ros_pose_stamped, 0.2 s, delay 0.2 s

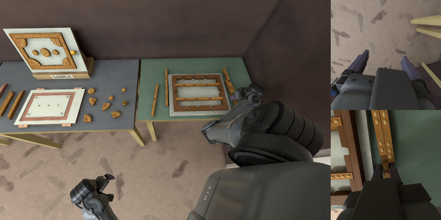R 45 -722 838, 21 -26 -94, -77 -64 0, 24. L 431 168 827, 0 0 -100, 0 -100 0, 94. Base. Head -58 64. Camera 193 -52 1637, 24 -37 -90, -84 -54 0
right_pose: {position: {x: 0.0453, y: -0.7222, z: 0.8375}, orientation: {x: 0.891, y: -0.419, z: 0.154, w: 0.075}}
right_gripper: {position: 0.0244}
left_pose: {position: {x: 0.4315, y: 0.1684, z: 0.8268}, orientation: {x: 1.000, y: 0.000, z: 0.000, w: 0.000}}
left_gripper: {position: 0.0940}
base: {forward: 0.0000, left: 0.0000, turn_left: 0.000}
head: {pan: -1.005, tilt: 1.116}

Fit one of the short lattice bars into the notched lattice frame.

right_pose: {position: {x: 0.0492, y: -0.7272, z: 0.8377}, orientation: {x: 0.891, y: -0.419, z: 0.155, w: 0.075}}
right_gripper: {position: 0.0004}
left_pose: {position: {x: 0.4312, y: 0.1684, z: 0.8269}, orientation: {x: 1.000, y: 0.000, z: 0.000, w: 0.000}}
base: {forward: -0.0001, left: 0.0001, turn_left: 0.000}
